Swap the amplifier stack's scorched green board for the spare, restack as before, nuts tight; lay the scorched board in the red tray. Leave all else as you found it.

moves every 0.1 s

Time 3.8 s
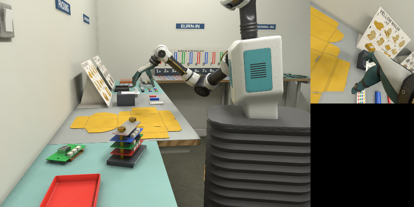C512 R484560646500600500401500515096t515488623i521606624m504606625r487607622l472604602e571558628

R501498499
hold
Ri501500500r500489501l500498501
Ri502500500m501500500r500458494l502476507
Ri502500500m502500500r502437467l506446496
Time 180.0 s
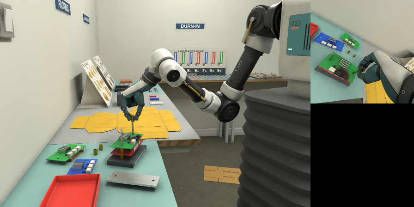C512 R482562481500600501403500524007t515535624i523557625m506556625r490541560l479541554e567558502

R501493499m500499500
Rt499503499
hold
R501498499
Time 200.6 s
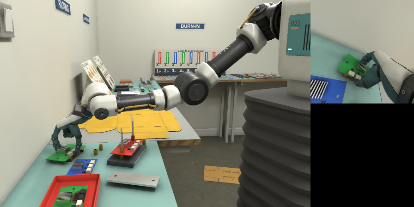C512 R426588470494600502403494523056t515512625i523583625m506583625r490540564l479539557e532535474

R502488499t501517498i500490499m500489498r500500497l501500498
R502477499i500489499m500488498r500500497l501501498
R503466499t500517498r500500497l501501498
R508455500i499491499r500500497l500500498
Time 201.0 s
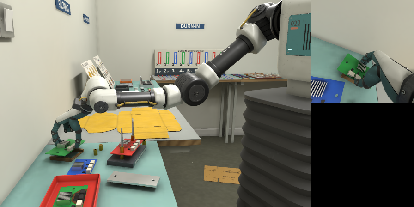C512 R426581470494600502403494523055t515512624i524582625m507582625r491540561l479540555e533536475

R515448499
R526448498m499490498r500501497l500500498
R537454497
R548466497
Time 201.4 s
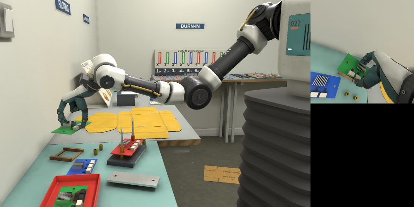C512 R434563469494600502403493523055t515512624i523582625m506582625r491541557l479540552e537540477

R555476497r499501499l500501499
R559487496
R560494496
R559498496r500501499l500501499
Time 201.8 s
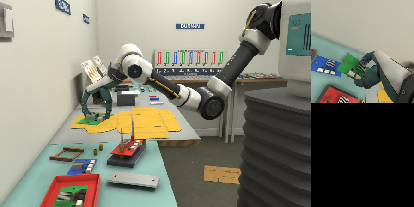C512 R456556468493600502403493523055t515512624i523582625m506582625r490542557l479541551e549551480

R559498496
R553500496
R543502497
R529502498500500499500
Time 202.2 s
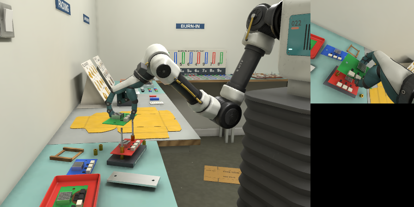C512 R476557467494600502403493523055t515512624i523582625m506582625r490543556l478542551e563558479

R514501499
hold
hold
hold
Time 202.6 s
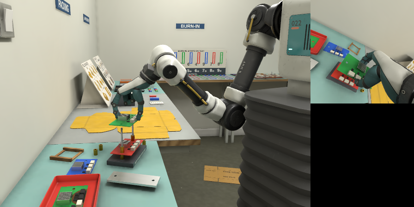C512 R479557467494600502403494523055t515512624i523582625m506582625r490543556l478542551e566559479

hold
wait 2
R501499498
hold
hold
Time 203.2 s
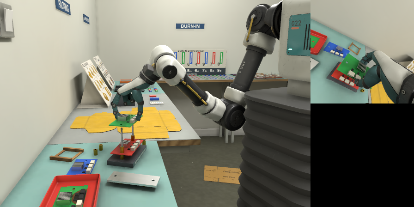C512 R479558467495600502403494523055t515512624i523582625m506582625r490543556l478542551e566559478

hold
R502500500500499500500
R502502500
R502504500
R502504499
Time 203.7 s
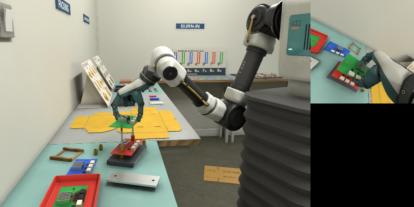C512 R479559467495600502403494522055t515512624i523582625m506582625r490543556l478542551e567559479

R502504499
R501504499
hold
hold
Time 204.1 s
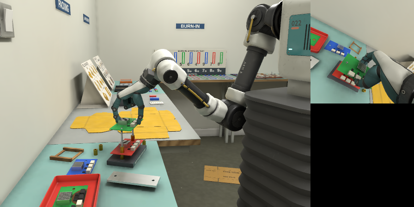C512 R479561467495600502403494522055t515512624i523582625m506582625r490543556l478542551e568560480

hold
R502499500
R502500500
R501502500
R501503499
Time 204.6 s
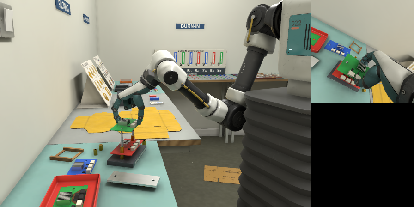C512 R479562467495600502403494522055t515512624i523582625m506582625r490543556l478542551e569560480

R501504499
R501504499
hold
hold
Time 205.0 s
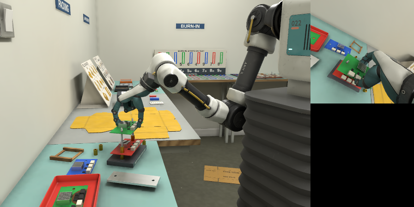C512 R479564467495600502403494522055t515512624i523582625m506582625r490543556l478542551e570560480

hold
R501508500
R501518500
R502525500
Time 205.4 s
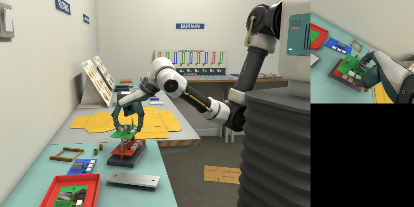C512 R479569468495600502403495522055t515512624i523582625m506582625r490543556l478542551e571561481

R502523499
R502517499
R501510499
R500504499
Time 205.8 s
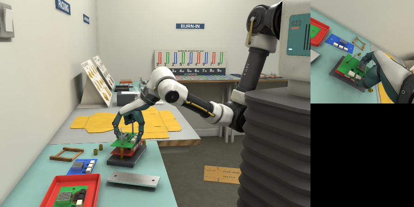C512 R479575467495600502403494522055t515512624i523582625m506582625r490543556l478542551e575562482

R501501499
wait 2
Rt500509499i500496500m500495499
Rt500501500i500499500m500499500
Rt500498500i500502500m500502500
Rt500496500i500504500m500504500
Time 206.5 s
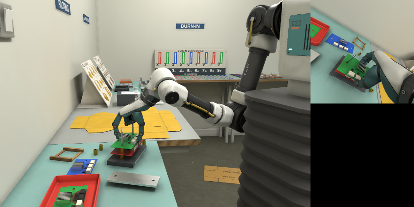C512 R479576467495600502403494522058t515510624i523583625m506583625r490543556l478542551e575562482

Rt500492500i500509500m500509500r500499502l500499501
Ri500507500r500497503l500498505
Rt500496500m500504500r500498506l500499504
Rr500499504l501498504
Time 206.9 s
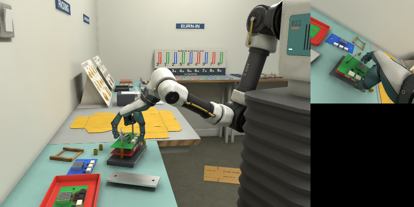C512 R479575467495600502403494522073t515502625i523591625m506591625r490540560l478540554e575562482

Rt500501500l501499504
R500498500r500500502l501499504
R501492500r500500502
R501483499r500500502
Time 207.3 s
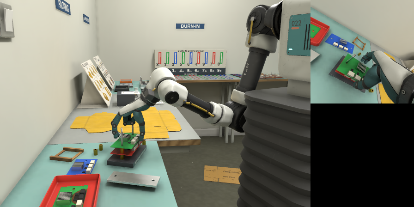C512 R479575467495600502403494522073t515503624i523591625m506591625r490540563l479539559e575562483

R501480499r500500502
R501487499r500500502
hold
hold
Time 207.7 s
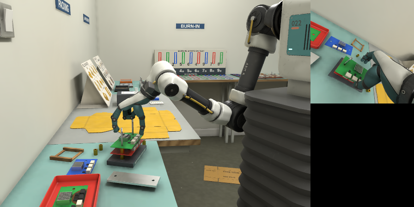C512 R479570467495600502403494522073t515503625i523591625m506591625r490540566l479539559e573561482

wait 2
R503494505t500511500i500488500m500488500
R506491513500500499500
R512493526t500511500i500488500m500488500
R516498536500500499500t500510500i500488500m500488500
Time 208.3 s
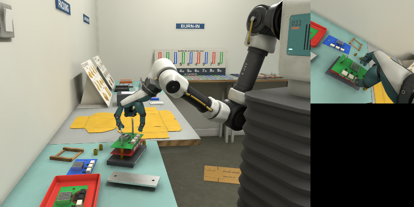C512 R481568472495600502403495522050t515514625i523579625m506579625r490540566l479539559e573561488

R520503544499500498500t500509500i500488500m500488500
R521506546499500498500t500509500i500495500m500495500
R519517539499500498500t500500499i500499500m500499500
R515527530499501498500t500504499i500496499m500496499
